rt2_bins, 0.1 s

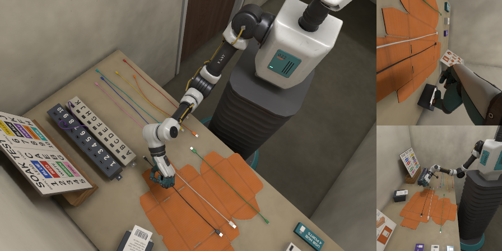R 596 -195 949, 77 0 -64, 0 100 0, 10, tips 17 29 107, 18 65 107, 6 43 74, -10 40 66, -21 39 60. Base. Camera 777 -89 2041, -40 -11 -91, -48 87 11

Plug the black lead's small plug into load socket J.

0 125 124 124 132 138 117 240 128 130 126 128 126 127 128 128 127 128 128 127 128 128 128 128 128 128
